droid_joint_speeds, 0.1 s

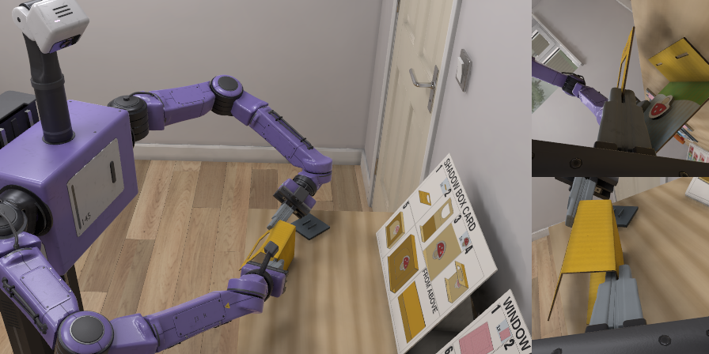R joints 72 30 91 87 128 37 -80, 528 92 872, 3 93 -38, 100 -4 0, 1. L joints 88 61 70 83 14 -94 -44, 478 211 888, -27 -91 -32, 82 -3 -57, 2. Torso joints 680. Base. Camera 852 -956 1863, -27 78 -56, 94 33 2

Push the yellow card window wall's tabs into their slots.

[0.00, 0.00, 0.00, 0.00, 0.00, 0.00, 0.00, 1.00, -0.04, 0.13, 0.09, 0.17, -0.26, 0.38, -0.72, 1.00, 0.000, 0.000, 0.000, 0.00]
